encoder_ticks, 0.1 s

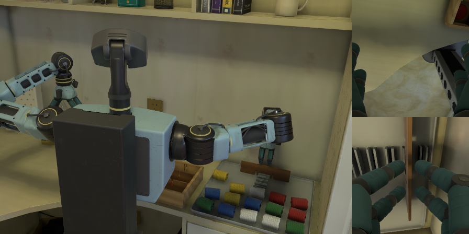R joints 99 57 -115 67 100 -68 16, 570 -443 90, 13 -1 -99, 98 -13 13, 10, tips 19 -13 131, 19 13 131, -19 13 131, -19 -13 131. L joints 129 91 -97 130 -69 114 -46, 311 341 290, 0 0 -100, 0 -100 0, 112, tips 19 66 131, 19 -66 131, -19 -66 131, -19 66 131. Torso joints 657. Base. Camera -824 -389 808, 90 23 -37, 26 -97 3
3170,2694,738,2809,3184,1275,2228,10,19,-13,131,19,13,131,-19,13,131,-19,-13,131,3510,3081,943,3525,1262,3344,1520,112,19,66,131,19,-66,131,-19,-66,131,-19,66,131,657,0,0,2048

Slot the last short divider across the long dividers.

3168,2692,739,2801,3181,1278,2229,10,19,-12,131,19,13,131,-19,13,131,-19,-13,131,3510,3081,943,3525,1262,3344,1520,112,19,66,131,19,-66,131,-19,-66,131,-19,66,131,657,0,0,2048
